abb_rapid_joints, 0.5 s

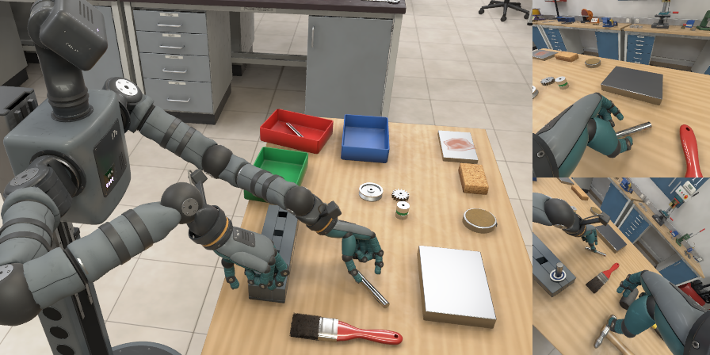R joints 109 69 -95 116 -99 68 -144, 456 -218 197, -1 1 -100, 97 24 0, 48, tips 15 15 124, 24 78 125, 6 79 125, -10 40 66, -21 39 59. L joints 57 0 -48 53 7 -58 94, 668 -12 43, 35 -47 -81, -80 -60 1, 21, tips 15 -21 124, 15 -72 125, 6 -43 74, -10 -40 66, -22 -39 60. Torso joints 724. Camera 589 -852 881, -14 80 -58, 99 16 -1
T_ROB_R: MoveAbsJ [109.1,68.9,-94.6,115.8,-98.7,68.0,-144.0], vmax, fine, tool0;
T_ROB_R: g_MoveTo 48.3;
T_ROB_R: Set_thumb [15.1,15.2,124.3];
T_ROB_R: Set_index [23.8,78.3,125.0];
T_ROB_R: Set_middle [6.0,78.6,124.9];
T_ROB_R: Set_ring [-9.8,40.2,65.8];
T_ROB_R: Set_little [-21.5,39.2,59.3];
T_ROB_L: MoveAbsJ [56.8,0.0,-47.7,53.5,6.8,-58.0,93.9], vmax, fine, tool0;
T_ROB_L: g_MoveTo 21.5;
T_ROB_L: Set_thumb [15.0,-21.4,124.4];
T_ROB_L: Set_index [14.6,-72.3,125.1];
T_ROB_L: Set_middle [6.5,-43.4,74.2];
T_ROB_L: Set_ring [-10.0,-40.0,66.1];
T_ROB_L: Set_little [-21.6,-39.2,59.9];
Set_torso [724.4];

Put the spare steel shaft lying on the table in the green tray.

T_ROB_R: g_MoveTo 48.7;
T_ROB_R: Set_thumb [15.3,15.9,124.3];
T_ROB_R: Set_index [23.9,78.2,125.0];
T_ROB_R: Set_middle [6.0,78.8,124.9];
T_ROB_R: Set_ring [-9.9,40.3,65.0];
T_ROB_R: Set_little [-21.0,39.0,59.3];
T_ROB_L: MoveAbsJ [56.1,0.2,-48.0,53.7,5.4,-57.8,95.0], vmax, fine, tool0;
T_ROB_L: Set_thumb [14.9,-21.0,123.9];
T_ROB_L: Set_index [14.4,-72.4,125.1];
T_ROB_L: Set_middle [7.1,-43.5,74.1];
T_ROB_L: Set_ring [-9.9,-40.6,65.6];
T_ROB_L: Set_little [-21.3,-39.3,59.7];
